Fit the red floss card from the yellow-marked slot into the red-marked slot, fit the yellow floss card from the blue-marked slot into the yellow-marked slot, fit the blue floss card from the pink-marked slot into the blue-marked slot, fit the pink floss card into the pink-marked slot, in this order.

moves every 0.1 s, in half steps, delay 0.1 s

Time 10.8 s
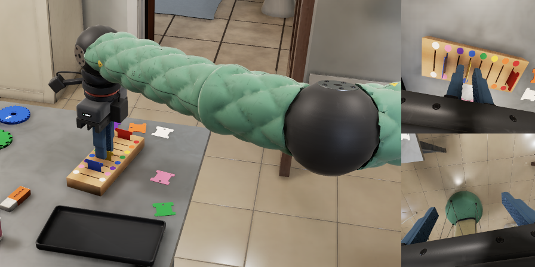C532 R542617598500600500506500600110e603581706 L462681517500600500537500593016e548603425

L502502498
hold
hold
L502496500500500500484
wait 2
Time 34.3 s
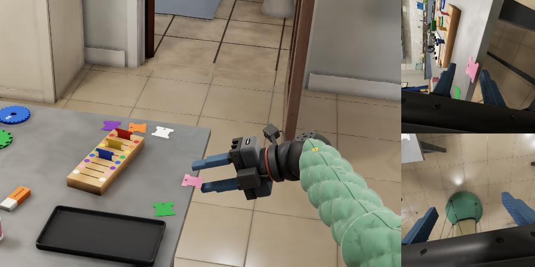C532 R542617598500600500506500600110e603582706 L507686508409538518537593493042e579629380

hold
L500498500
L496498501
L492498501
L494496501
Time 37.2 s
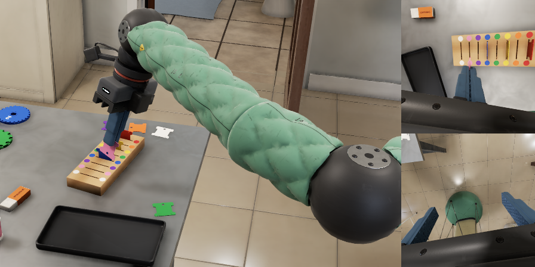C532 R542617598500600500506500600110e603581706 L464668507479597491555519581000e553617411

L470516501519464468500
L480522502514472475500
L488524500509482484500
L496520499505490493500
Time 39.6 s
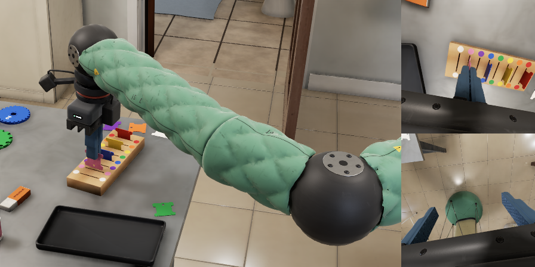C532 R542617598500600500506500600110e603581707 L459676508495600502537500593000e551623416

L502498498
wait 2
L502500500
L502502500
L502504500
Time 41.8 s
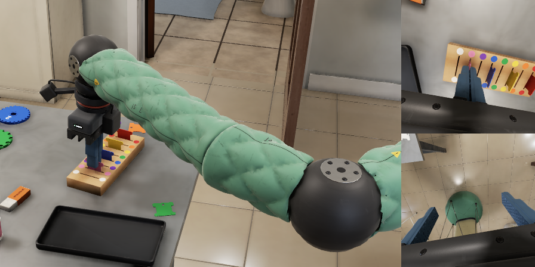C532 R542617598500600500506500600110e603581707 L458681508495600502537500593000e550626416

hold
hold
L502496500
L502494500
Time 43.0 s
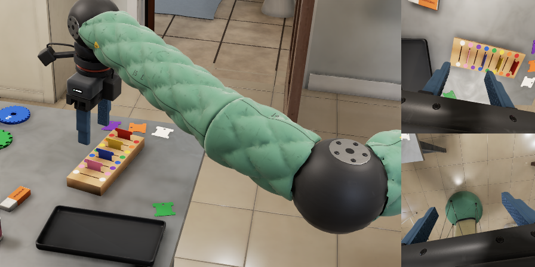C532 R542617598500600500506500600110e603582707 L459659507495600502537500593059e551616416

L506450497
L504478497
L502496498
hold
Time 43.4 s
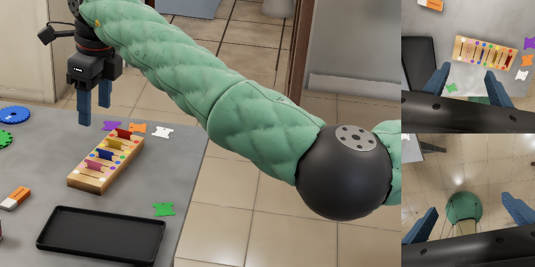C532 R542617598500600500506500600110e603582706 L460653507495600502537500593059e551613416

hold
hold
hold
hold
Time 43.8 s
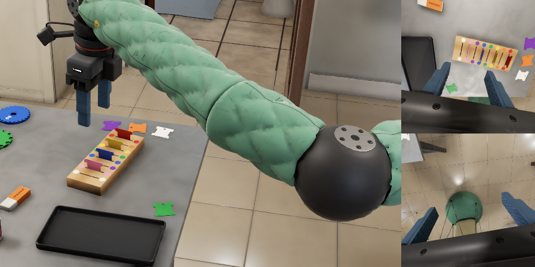C532 R542617598500600500506500600110e603582706 L460653507495600502537500593059e551613416

hold
hold
hold
hold
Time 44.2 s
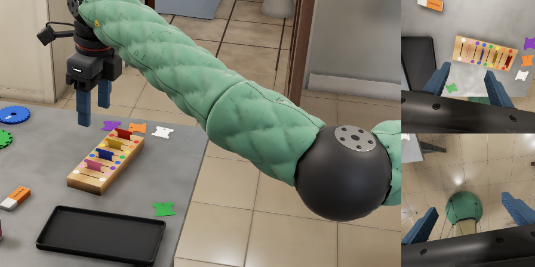C532 R542617598500600500506500600110e603582706 L460653507495600502537500593059e551613416

hold
hold
hold
hold
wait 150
done
